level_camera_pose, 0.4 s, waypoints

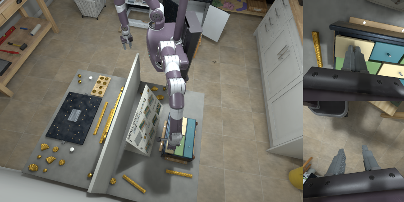R -185 1106 1173, -1 100 0, -91 -1 -41, 43. L 159 1128 293, 0 100 1, 22 -1 98, 5. Base. Camera 1255, 2 87 49, 100 -3 0
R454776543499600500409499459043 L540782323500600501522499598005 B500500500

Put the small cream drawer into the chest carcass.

R454777543499600500409499459043 L540785323500600500522500598000
